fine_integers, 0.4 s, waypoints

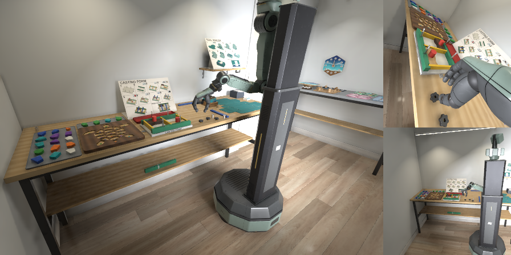R 218 386 99, 5 2 -100, 65 75 5, 36, tips 19 28 149, 31 83 150, 8 83 150, -14 48 80. Base. Camera -779 1112 488, 77 -50 -39, -54 -84 1
21756,38623,9927,10838,29029,626,3599,1910,2817,14855,3057,8328,15025,844,8325,14951,-1372,4830,7977,0,0,0

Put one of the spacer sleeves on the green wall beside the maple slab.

20379,23646,7848,15956,26622,586,3614,1913,2749,14853,3059,8321,15027,841,8328,14947,-1374,4820,7918,-1,0,1
